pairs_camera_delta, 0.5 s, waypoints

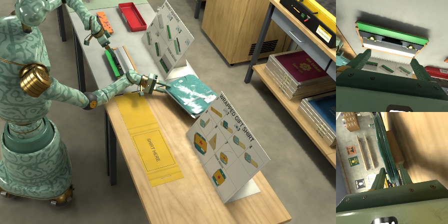R -2 -128 2006, 95 28 12, -28 64 71, 37. L -327 -363 2078, 39 50 77, -36 -69 63, 110. Base. Camera 1409, 10 -69 -72

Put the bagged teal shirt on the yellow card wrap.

R: position x=-15 y=-17 z=-34 rotation rx=-0.6 ry=+5.6 rz=-6.3 grip=-13 | L: position x=+0 y=+0 z=+0 | base forward=+0 left=+0 turn_left=+0.0
